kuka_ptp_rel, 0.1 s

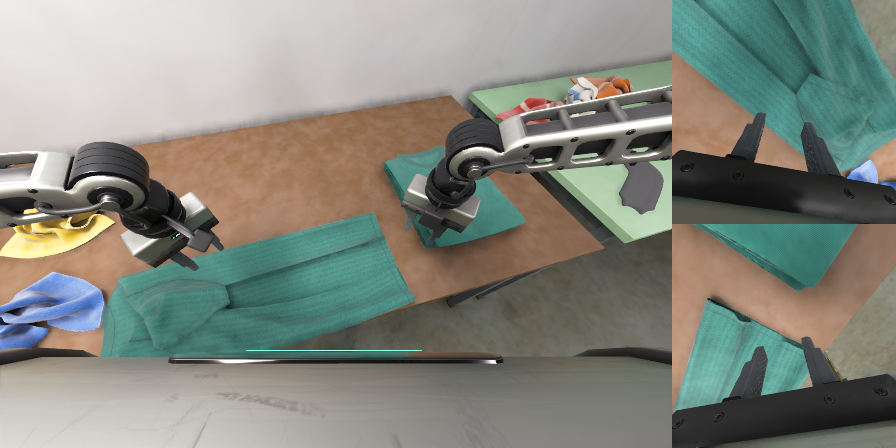R joints 98 48 -120 123 -99 67 -72, 346 -177 932, 0 0 -100, -52 -85 0, 43. L joints 83 73 -103 137 -106 78 -66, 288 252 943, 1 0 -100, -74 67 0, 45. Torso joints 479. Base. Head 0 58. Camera 108 0 1338, 53 0 -85, 0 -100 0

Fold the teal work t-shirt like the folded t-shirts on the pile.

R: PTP_REL {A1 -0.04, A2 -0.08, A3 -0.16, A4 0.75, A5 -0.51, A6 0.00, A7 -1.15}
L: PTP_REL {A1 -0.27, A2 -4.62, A3 0.68, A4 -2.05, A5 0.40, A6 0.32, A7 0.96}
